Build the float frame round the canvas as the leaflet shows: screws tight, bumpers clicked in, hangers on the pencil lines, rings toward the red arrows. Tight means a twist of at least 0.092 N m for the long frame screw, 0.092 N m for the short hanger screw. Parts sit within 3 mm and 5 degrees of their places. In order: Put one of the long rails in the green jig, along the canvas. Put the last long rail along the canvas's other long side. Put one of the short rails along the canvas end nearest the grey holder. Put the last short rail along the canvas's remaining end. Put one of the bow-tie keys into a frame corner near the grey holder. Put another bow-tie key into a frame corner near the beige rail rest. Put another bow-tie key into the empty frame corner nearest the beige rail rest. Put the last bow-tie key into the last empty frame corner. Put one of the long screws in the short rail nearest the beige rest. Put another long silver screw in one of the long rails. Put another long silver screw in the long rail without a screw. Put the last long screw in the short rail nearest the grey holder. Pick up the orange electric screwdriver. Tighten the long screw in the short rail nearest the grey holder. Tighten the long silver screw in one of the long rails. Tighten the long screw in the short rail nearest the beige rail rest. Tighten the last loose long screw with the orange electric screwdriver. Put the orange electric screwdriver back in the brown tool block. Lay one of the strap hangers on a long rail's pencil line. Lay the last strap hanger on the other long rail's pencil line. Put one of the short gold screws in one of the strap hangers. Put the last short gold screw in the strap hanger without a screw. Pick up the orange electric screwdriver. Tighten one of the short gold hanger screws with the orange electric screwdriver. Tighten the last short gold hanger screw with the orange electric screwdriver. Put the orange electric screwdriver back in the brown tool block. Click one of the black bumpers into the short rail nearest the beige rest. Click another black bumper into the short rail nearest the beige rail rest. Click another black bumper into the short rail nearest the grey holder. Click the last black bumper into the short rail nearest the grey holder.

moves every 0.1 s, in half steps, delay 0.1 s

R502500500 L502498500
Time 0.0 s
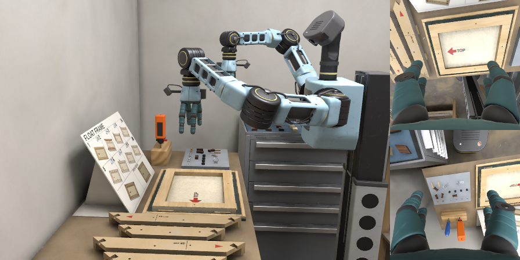C513 R536544650500600500481500402112t519434631i519566631m481566631r481434631e607491681 L496561548500600500519500598112t519566631i519434631m481434631r481566631e544538497

R502494500 L502494500
R502484500e496484498 L502484500e498484502
R504466500e498468500 L504468500e500468502
R504450500e498452498 L504450500e498452502
R504438500e498448496 L504436500e498444504
R502438500e496448496 L502436500e498444506
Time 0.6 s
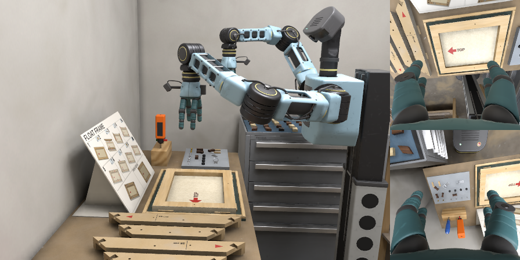C513 R536539650500600500481500402112t519434631i519566631m481566631r481434631e607486681 L496557548500600500519500598112t519566631i519434631m481434631r481566631e544533497

R502444500e496450498 L502444500e498448504
R502448500e496450498 L502448500e498450504
R502450500e496450498 L502450500e498450502
R504448500e498450498 L504448500e498450502
R504450500e496450500 L504450500e498450502
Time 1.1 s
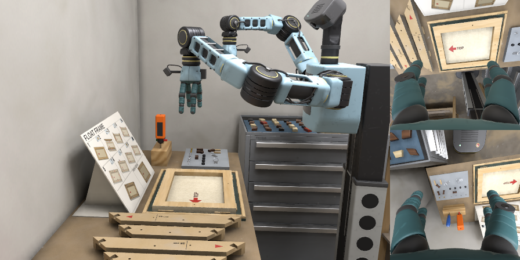C513 R536527650500600500481500402112t519434631i519566631m481566631r481434631e607475681 L495544548500600500519500598112t519566631i519434631m481434631r481566631e543522497

R504448500e496450500 L504448500e498450502
R502454500e496450500 L502452500e498450502
R502464500e494454502 L502464500e500458500
hold
hold
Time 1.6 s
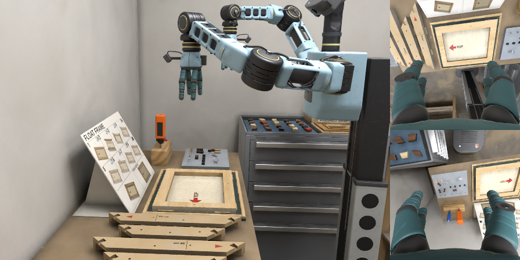C513 R536516650500600500481500402112t519434631i519566631m481566631r481434631e607463681 L496534548500600500519500598112t519566631i519434631m481434631r481566631e543510497

hold
hold
hold
hold
B504502503
B513508510
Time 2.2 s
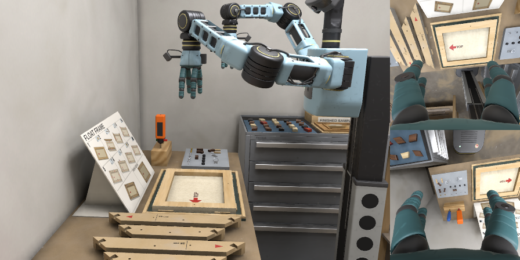C513 R536516650500600500481500402112t519434631i519566631m481566631r481434631e607463681 L496533548500600500519500598112t519566631i519434631m481434631r481566631e544510497

B526515519
L492504494 B536521526
B541524530
B541524530
B535521526
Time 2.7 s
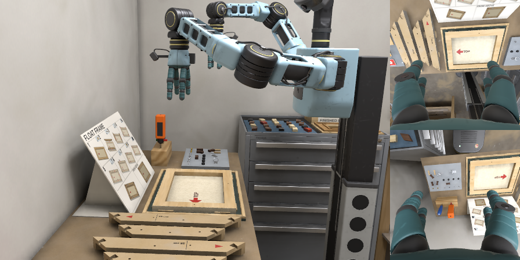C513 R513516635500600500489500401112t519434631i519566631m481566631r481434631e578463671 L481534530500600500511500599112t519566631i519434631m481434631r481566631e532510482

B525515518
B512507508
hold
hold
hold
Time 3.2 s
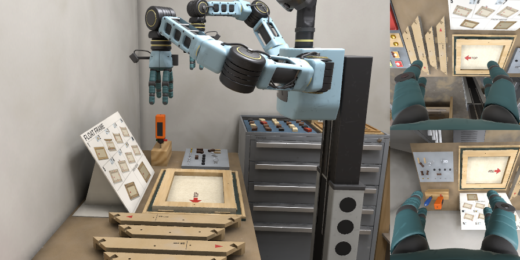C513 R503516627500600500493500400112t519434631i519566631m481566631r481434631e569462667 L475533520500600500507500600112t519566631i519434631m481434631r481566631e529510476

hold
hold
hold
hold
hold
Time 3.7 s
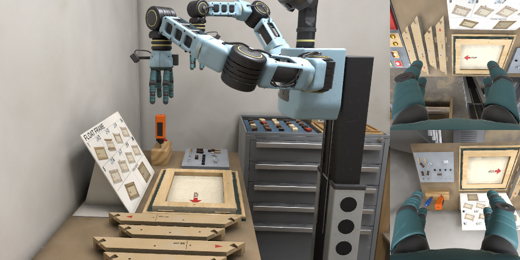C513 R502516627500600500493500400112t519434631i519566631m481566631r481434631e568463667 L474534520500600500507500600112t519566631i519434631m481434631r481566631e528510476

hold
hold
hold
hold
R504498502 L506518494t500489500i500511500m500511500r500489500e508502490
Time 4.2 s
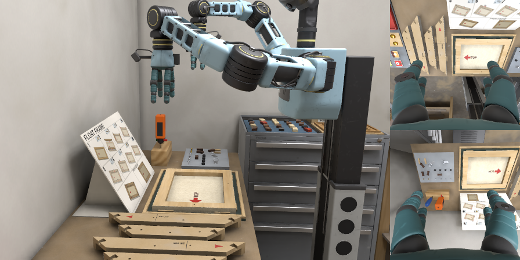C513 R502516627500600500493500400112t519434631i519566631m481566631r481434631e569463667 L474533521500600500507500600112t519566631i519434631m481434631r481566631e528510476

R506498506e494510510 L509538488t500488500i500512500m500512500r500488500e515502479
R504498510e493514514 L511564479t500489500i500511500m500511500r500489500e524504467
R505500512e491514518 L511582475t500489500i500511500m500511500r500489500e526512465
R503500514e493514516 L511594473t500489500i500511500m500511500r500489500
R503500514e493516516 L513596471t500489500i500511500m500511500r500489500
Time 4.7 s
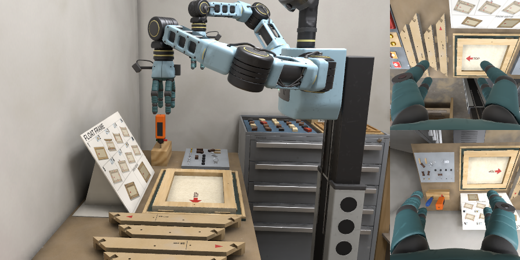C513 R503516629500600500493500400112t519434631i519566631m481566631r481434631e568465670 L476545517500600500507500600085t519550631i519449632m481449632r481551631e533512469

R503500514e493516514 L513594471t500489500i500511500m500511500r500489500
R505500514e495516514 L513594471t500491500i500511500m500511500r500489500
R505500516e495516514 L513594471t500496500i500504500m500504500r500496500
R503498516e495516514 L513594471t500497500i500504500m500504500r500496500
R503498516e493516514 L513594471t500497499i500504499m500504499r500496499
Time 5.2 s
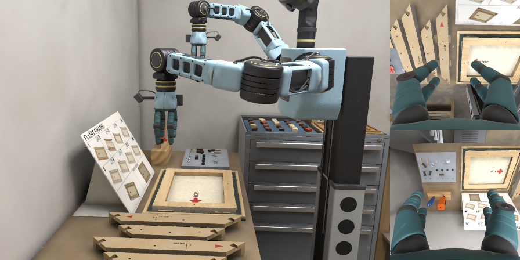C513 R503516631500600500493500400112t519434631i519566631m481566631r481434631e568468673 L478564511500600500507500600058t519537631i519462632m481462632r481538632e538518465

R503500514e493514512 L513594473t500489498i500516497m500515497r500484497
R503500514e496512510 L513596471t500496499i500506499m500506499r500494499
R505500514 L513596471t500502500i500498500m500498500r500502500
R505498514 L513594471t500506501m500494501
R505498514 L513594471i500495501r500505501
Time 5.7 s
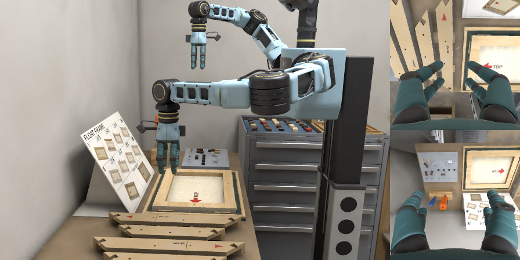C513 R503516635500600500493500400112t519434631i519566631m481566631r481434631e568471676 L480587505501600500507500600047t519532630i519469630m481468630r481531630e543525461

R503498514 L513594471
R503500514 L513592473
R503500514 L511586475
R505500514 L509576482
R505500512 L507556488
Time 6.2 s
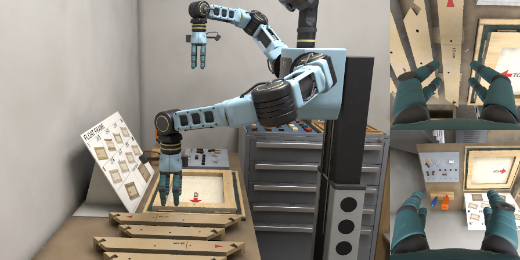C513 R503516637500600500493500400112t519434631i519566631m481566631r481434631e569471677 L482607499501600500507500600054t519535631i519465631m481466631r481535631e545531461

R504500510 L506534494
L504516500
R502498504
hold
hold
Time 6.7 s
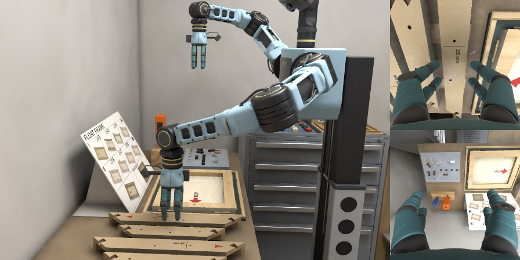C513 R504516639500600500493500400112t519434631i519566631m481566631r481434631e569472678 L482614498500600500507500600054t519535631i519465631m481466631r481535631e545533461

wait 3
R506500502 L504496500
hold
hold
R504498500 L502498502
hold
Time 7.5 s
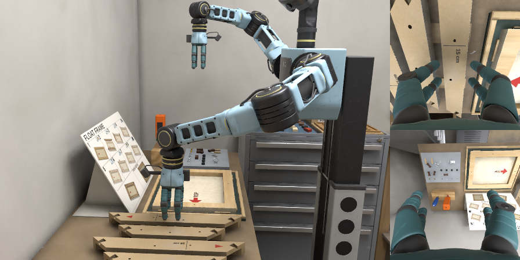C513 R504516639500600500493500400112t519434631i519566631m481566631r481434631e569472678 L483613498500600500507500600054t519535631i519465631m481466631r481535631e545533461

hold
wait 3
L504514498
L504528496
L504534496
L504528498
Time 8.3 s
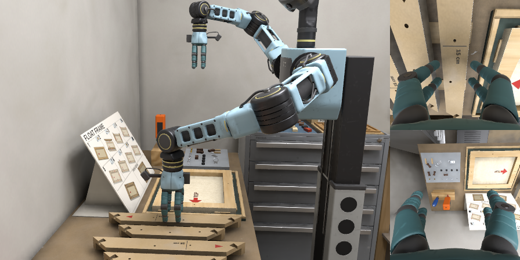C513 R504516639500600500493500400112t519434631i519566631m481566631r481434631e569472678 L483616497500600500507500600054t519535631i519465631m481466631r481535631e545533461

hold
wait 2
L502500500
hold
Lt500495500i500505500m500505500r500495500
hold
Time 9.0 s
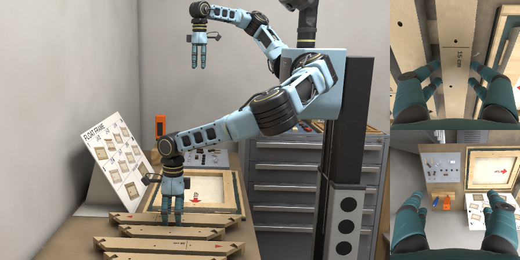C513 R504516639500600500493500400112t519434631i519566631m481566631r481434631e569472678 L483619497500600500507500600053t519535631i519465631m481466631r481535631e544535462

Lt500495500i500505500m500505500r500495500
Lt500501500i500501500m500500501r500499500
Lt500487497i500521495m500520495r500480495
Lt500473491i500540484m500540484r500461484
Lt500464484i500551471m500551470r500449471
Lm500550471
Lt500467486i500549472m500549472r500452473
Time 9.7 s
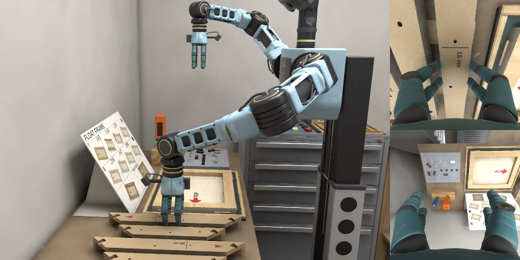C513 R504516639500600500493500400112t519434631i519566631m481566631r481434631e569472678 L483620497500600500507500600043t519529630i519470631m481470631r481530631e544535462

Lt500468487i500548473m500548473r500453474
Lt500469487i500547474m500547474r500454475
hold
L502494502t500469488i500547475m500546475r500455476
L502474502
L502452504500496500500t500470488r500455477
L497428524500484500500i500546475
L490420551500468500500
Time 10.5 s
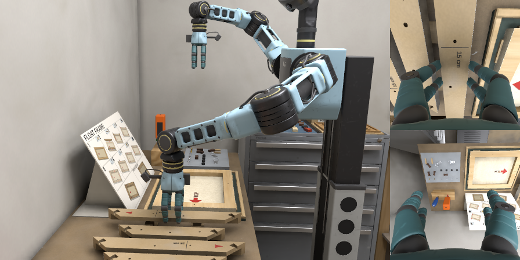C513 R504516639500600500493500400112t519434631i519566631m481566631r481434631e569472678 L483615497500600500505500600043t519529630i519470631m481470631r481529631e545534461

L480438587500446500500
L473466613500430500500
L470488632500420500500
L471496636500418500500
L471498636500416500500
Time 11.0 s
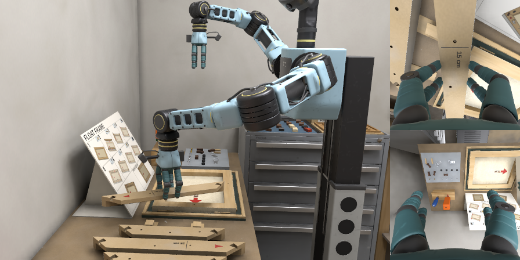C513 R504516639500600500493500400112t519434631i519566631m481566631r481434631e569472678 L477606521501600500455500590043t519529630i519470631m481470631r481529631e534535472

L472498633500416502500
L472498633500416502500
L472498633502418502500
L470498634502418502500
L470502630500418502500
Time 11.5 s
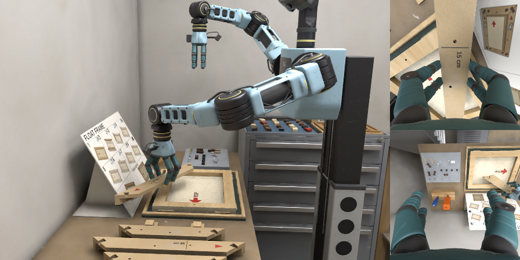C513 R504516639500600500493500400112t519434631i519566631m481566631r481434631e569472678 L471606547501600500414501551043t519529630i519470631m481470631r481529631e525538491

L476518615500426502500
L481534595500440502500
L489540561500462502500
L495534528
L500520504502494504500
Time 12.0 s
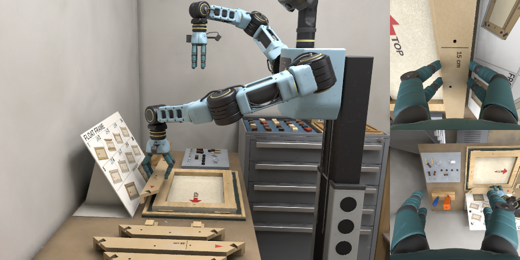C513 R504516640500600500493500400112t519434631i519566631m481566631r481434631e570472678 L466612569501600500400501508043t519529630i519470631m481470631r481529631e522540517

L502510496
hold
hold
hold
hold
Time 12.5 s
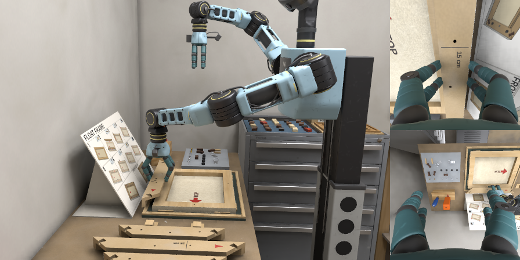C513 R504516639500600500493500400112t519434631i519566631m481566631r481434631e570472678 L466614569500600501400500507043t519529630i519470631m481470631r481529631e522542518

hold
hold
L502496496
hold
hold
L504498498
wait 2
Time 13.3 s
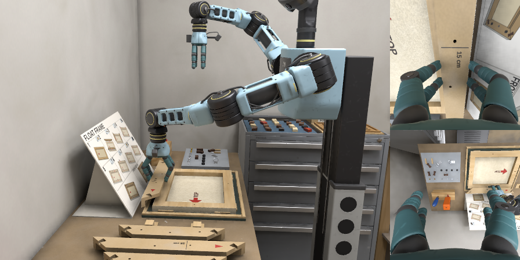C513 R504516639500600500493500400112t519434631i519566631m481566631r481434631e570472678 L466614569500600501400500507043t519529630i519470631m481470631r481529631e522542518

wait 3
L516500495498500500500
L526504493
L530506493
L524506493500500498500
L514504495
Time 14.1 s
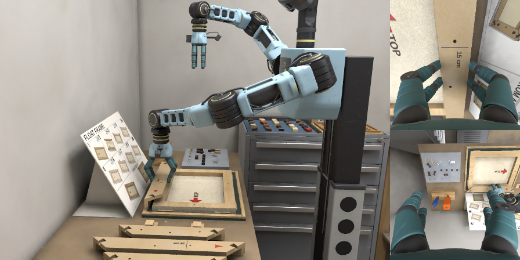C513 R504516639500600500493500400112t519434631i519566631m481566631r481434631e570472678 L469615568499600500400499507043t519529630i519470631m481470631r481529631e523543515

L508506498t500470489
L504506500
L504506500
L502502498
L502500496
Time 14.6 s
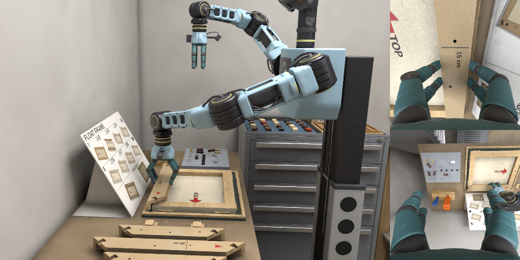C513 R504516639500600500493500400112t519434631i519566631m481566631r481434631e570472678 L471617568501600500400501507043t519529630i519470631m481470631r481529631e523544515

L502500498
L502502500
L500502500
L500502498
L500502498
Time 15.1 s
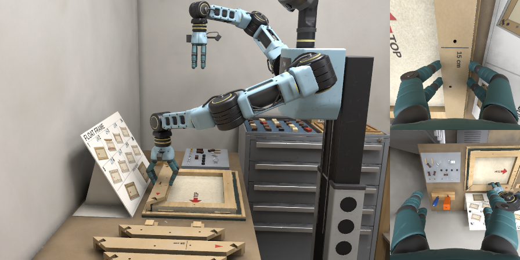C513 R504516639500600500493500400112t519434631i519566631m481566631r481434631e570472678 L470618568501600500400501507043t519529630i519470631m481470631r481529631e523544516

L502504498
L504504498
L504504498
L504504498
hold
hold
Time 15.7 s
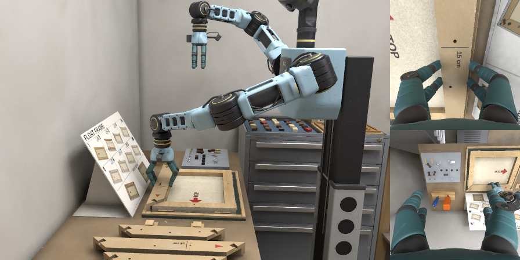C513 R504516639500600500493500400112t519434631i519566631m481566631r481434631e569472678 L470618568501600500400501507043t519529630i519470631m481470631r481529631e523544516

L502498498
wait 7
Lt500472490i500545476m500545476r500457478
L504500498t500486497i500524493m500524493r500477494
L504502498t500501500i500499500m500499500r500501500
Lt500502500i500498500m500498500r500502500
Lt500503500i500496500m500496500r500503500
L502502498
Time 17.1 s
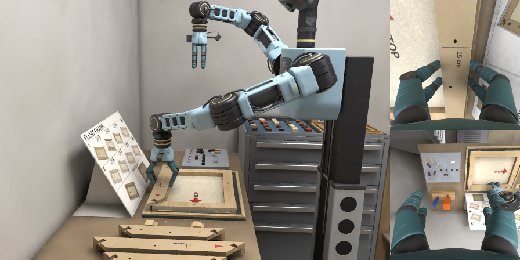C513 R504516639500600500493500400112t519434631i519566631m481566631r481434631e569472678 L470618568500600500400500507047t519532630i519468631m481468631r481532631e523544516

hold
L502490498r500501500
L504472498t500501500
L505458474500510500500r500501500
L509452437500526500500t500501501r500501500
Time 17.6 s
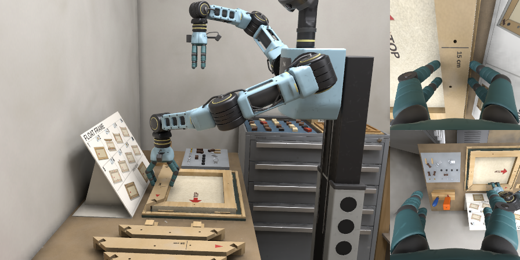C513 R504516639500600500493500400112t519434631i519566631m481566631r481434631e569472678 L470616568500600500400500507052t519534630i519466631m481466631r481534631e523543514

L511462393500544500500
L515476363500556500500
L516492345500564500500
L518498339500566498500
L518500339500568498500
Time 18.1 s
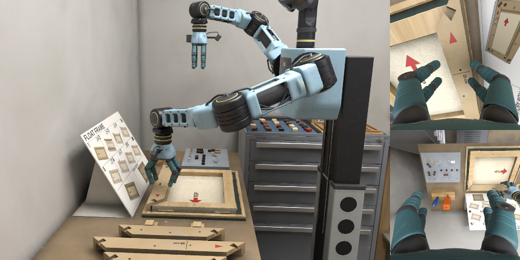C513 R504516639500600500493500400112t519434631i519566631m481566631r481434631e569472678 L472610547499600500407499537053t519535631i519466631m481466631r481534631e525540493

L518500339500568498500
L518500341500568498500
L518500341500566498500
L518500341500566500500
L518500341498566500500
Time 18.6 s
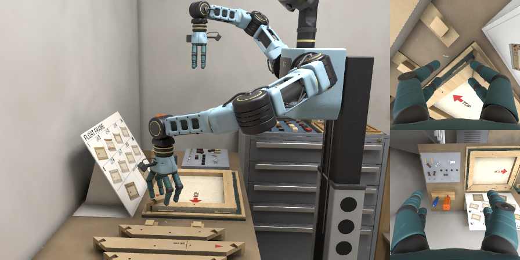C513 R504516639500600500493500400112t519434631i519566631m481566631r481434631e569472678 L475611513500600501437500577053t519534631i519466631m481466631r481534631e536536470

L518500343498566500500
L516500343498566500500
L516502345500566500500
L517504349500564500500
L514510379498552500500
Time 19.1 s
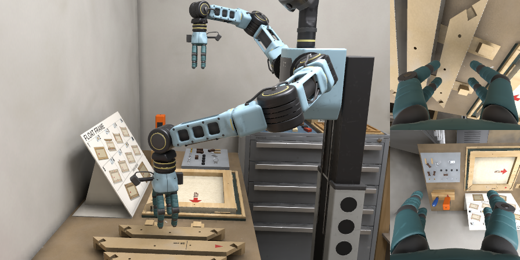C513 R504516639500600500493500400112t519434631i519566631m481566631r481434631e569472678 L478611478500600500481500598053t519534631i519466631m481466631r481534631e548531458

L510516421498534500500
L506516464498518500500
hold
hold
hold
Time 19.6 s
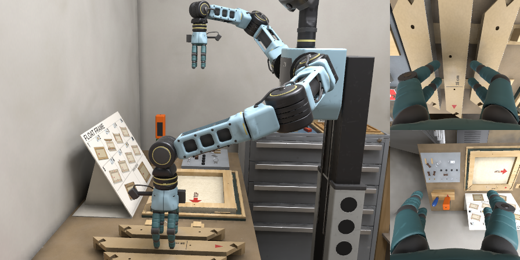C513 R504516639500600500493500400112t519434631i519566631m481566631r481434631e569472678 L480614461500600500506500600053t519534631i519466631m481466631r481534631e552531456

hold
hold
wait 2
L500498504
hold
L500498504
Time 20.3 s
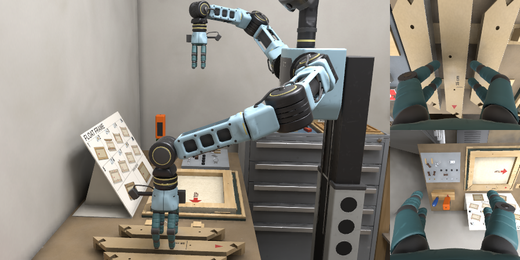C513 R504516639500600500493500400112t519434631i519566631m481566631r481434631e569472678 L480614461500600500506500600053t519534631i519466631m481466631r481534631e551531456

hold
hold
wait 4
L506512498
L508524496
L508528496
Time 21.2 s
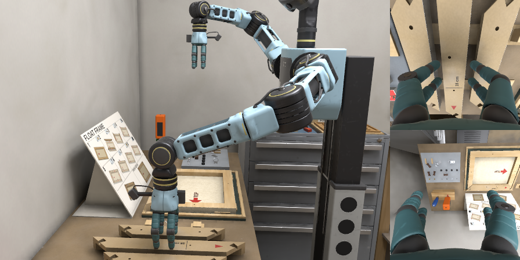C513 R504516639500600500493500400112t519434631i519566631m481566631r481434631e569472678 L480615461500600500506500600053t519534631i519466631m481466631r481534631e551531456

L504522498
L502514502500500502500
L502506502
hold
hold
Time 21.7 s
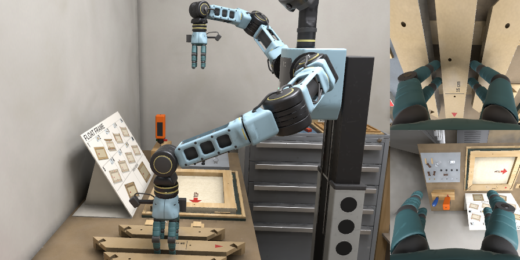C513 R504516639500600500493500400112t519434631i519566631m481566631r481434631e569472678 L480619461500600500506500600053t519534631i519466631m481466631r481534631e551533457

hold
Lt500495500i500505500m500505500r500495500
hold
Lt500495500i500505500m500505500r500495500
Lt500494499i500509499m500509499r500491499
Lt500480494i500530490m500530490r500471491
Lt500468487i500546477m500546477r500454478
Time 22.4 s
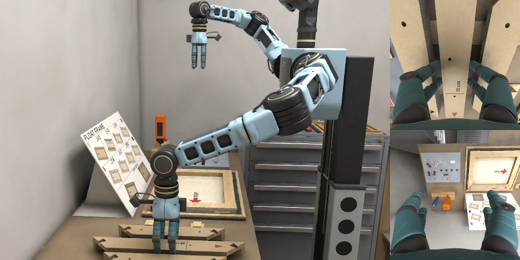C513 R504516639500600500493500400112t519434631i519566631m481566631r481434631e569472678 L480619461500600500506500600044t519530631i519470631m481470631r481530631e551533457

Lt500465484i500550471m500550471r500450471
Lt500467485i500549472m500549472r500452473
Lt500468487i500548474m500548474r500454475
Lt500469488i500547475m500547475r500455476
Lt500470488i500546476m500546476
Lr500456477
L502486502
L502464502r500456478
L507440512500504500500
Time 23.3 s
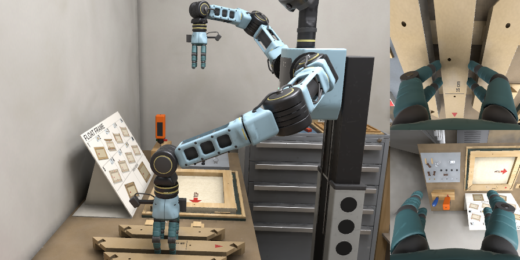C513 R504516639500600500493500400112t519434631i519566631m481566631r481434631e569472678 L480619461500600500506500600043t519529630i519470631m481470631r481529631e551533457

L518422531500512500500
L535426562500526500500
L553450596500542500500
L564478621500552498500
L571494633500556498500t500471489i500545477m500545477
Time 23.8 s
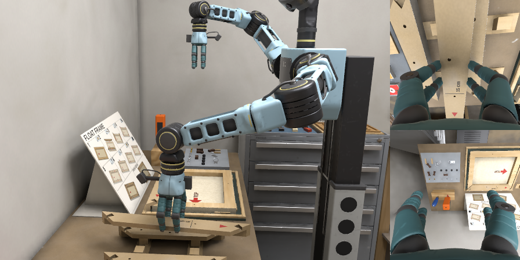C513 R504516639500600500493500400112t519434631i519566631m481566631r481434631e569472678 L486606472499600499523501597043t519529630i519470631m481470631r481529631e558527452

L573500635502558498500
L573500635502558498500e490502504
L575500637502560498500
L575498637502560498500
L575500637502560498500
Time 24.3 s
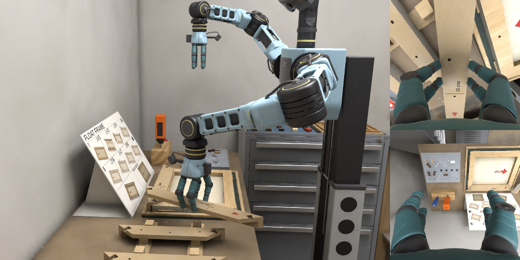C513 R504516639500600500493500400112t519434631i519566631m481566631r481434631e569472678 L500606498499600499558501581043t519529630i519470631m481470631r481529631e557528452

L575500637502558498500
L573500635502558498500
L573498635502558498500
L573500635502558498500
L573500633500558500500
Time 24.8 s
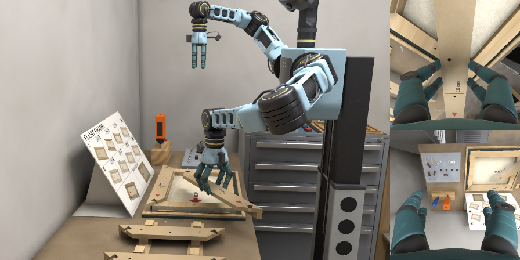C513 R504516639500600500493500400112t519434631i519566631m481566631r481434631e569472678 L515606527500600500587500548043t519529630i519470631m481470631r481529631e547534459

L573498633500558500500e426536592
L573498633502558500500
L566508621502554500500
L557528601502544500500
L541540570502530500500
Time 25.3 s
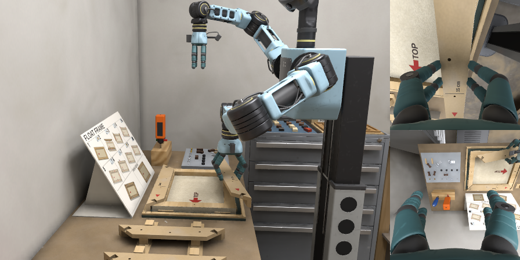C513 R504516639500600500493500400112t519434631i519566631m481566631r481434631e569472678 L530607555500600499600500507043t519529630i519470631m481470631r481529631e532542480

L524538537502516498500
L511526511
L502514500502502500500
hold
hold
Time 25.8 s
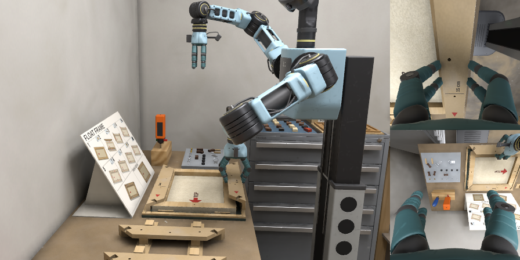C513 R504516639500600500493500400112t519434631i519566631m481566631r481434631e569472678 L535614565500600500600500493043t519529630i519470631m481470631r481529631e530548489

hold
hold
hold
L502498496
hold
hold
